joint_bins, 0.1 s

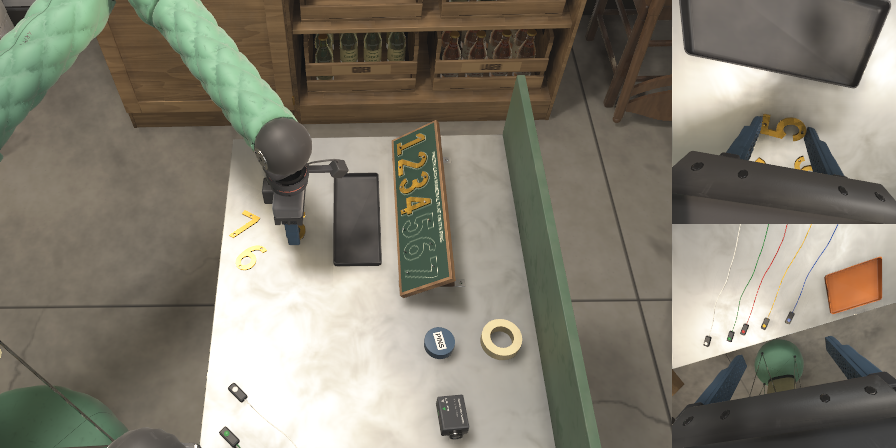R joints 108 51 -84 117 -71 102 -111, 636 -199 178, 0 0 -100, 0 -100 0, 110. L joints 122 60 -119 115 103 -82 52, 690 338 26, 1 -1 -100, 4 -100 1, 59. Torso joints 454. Camera 852 -358 1071, -7 55 -83, 100 8 -3

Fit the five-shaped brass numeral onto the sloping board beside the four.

128 128 128 128 128 128 128 255 129 127 129 127 124 131 108 103 129
